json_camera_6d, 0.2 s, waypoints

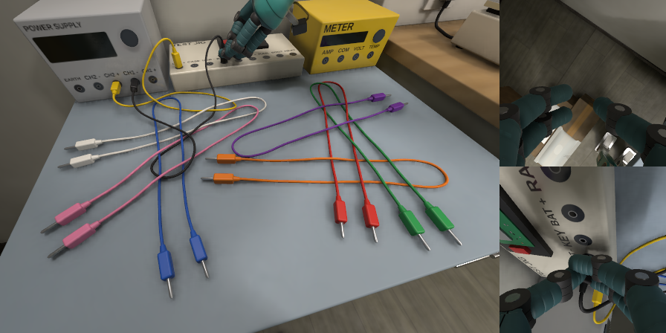R -40 -233 393, -66 31 69, 6 93 -36, 0, tips 0 -6 143, 12 -4 141, -12 13 148. L -496 -118 90, -33 54 78, 66 -45 60, 18, tips 0 18 146, 12 -18 147, -12 -17 147. Base. Head -15 52. Camera 236, 0 -61 -79
{"right": {"position": [-0.040, -0.233, 0.393], "rotation": [0.750, 0.202, 0.630, 0.055, 0.930, -0.363], "gripper": 0.000, "thumb": [0.000, -0.006, 0.143], "index": [0.012, -0.004, 0.141], "middle": [-0.012, 0.013, 0.148]}, "left": {"position": [-0.496, -0.118, 0.090], "rotation": [-0.671, -0.713, 0.204, 0.662, -0.452, 0.598], "gripper": 0.018, "thumb": [0.000, 0.018, 0.146], "index": [0.012, -0.018, 0.147], "middle": [-0.012, -0.017, 0.147]}, "base": [0.000, 0.000, 0.000], "head": [-0.254, 0.913]}

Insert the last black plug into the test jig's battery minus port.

{"right": {"position": [-0.040, -0.233, 0.391], "rotation": [0.753, 0.197, 0.628, 0.059, 0.930, -0.362], "gripper": 0.000, "thumb": [0.000, 0.022, 0.125], "index": [0.012, -0.016, 0.134], "middle": [-0.012, -0.017, 0.132]}, "left": {"position": [-0.496, -0.119, 0.089], "rotation": [-0.670, -0.714, 0.202, 0.662, -0.453, 0.597], "gripper": 0.018, "thumb": [0.000, 0.018, 0.146], "index": [0.012, -0.018, 0.147], "middle": [-0.012, -0.017, 0.147]}, "base": [0.000, 0.000, 0.000], "head": [-0.251, 0.912]}
